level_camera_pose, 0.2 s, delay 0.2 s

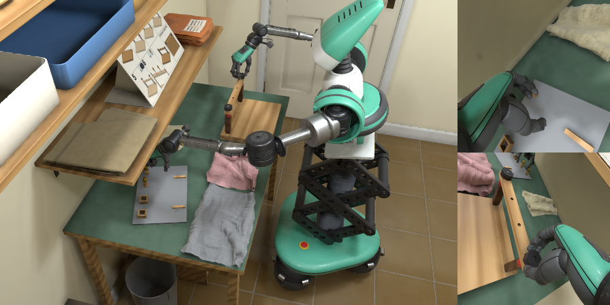R 67 1110 1755, -1 100 -2, -82 -2 -57, 28, tips 15 26 124, 25 67 126, 6 70 125, -11 43 56, -22 42 51. L -273 1220 1254, 0 100 0, 87 0 -49, 47, tips 15 -16 125, 23 -77 125, 6 -78 125, -10 -40 66, -21 -39 60. Base. Camera 1286, 0 67 74, 100 0 0
R517778689499600498418498443028t500500500i500500500m500500500r500500500l500500500 L432805563500600500587500451047t500500500i500500500m500500500r500500500l500500500 B500500500

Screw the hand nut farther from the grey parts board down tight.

R517778689499600499404498471013t501510498i498494499m500492497r500501499l501500501 L432805564500600500587500451048
